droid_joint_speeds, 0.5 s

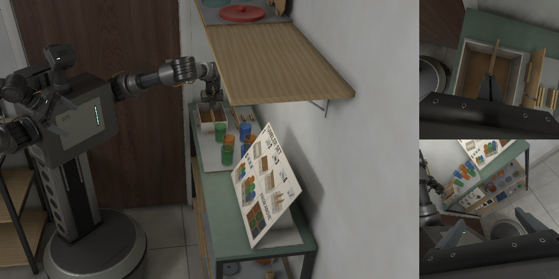R joints 134 46 -49 143 -70 39 13, 290 -134 1203, 36 58 -73, 55 -77 -34, 110. L joints 117 10 106 111 37 22 97, 294 656 902, -29 28 -92, 69 73 0, 2. Torso joints 612. Base. Camera 1446 -754 1964, -52 63 -57, 77 64 0

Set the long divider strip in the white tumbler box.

[0.00, 0.00, 0.00, 0.00, 0.00, 0.00, 0.00, 0.00, -0.04, 0.02, 0.04, -0.01, -0.01, -0.04, 0.03, 1.00, 0.000, 0.000, 0.000, 0.000]
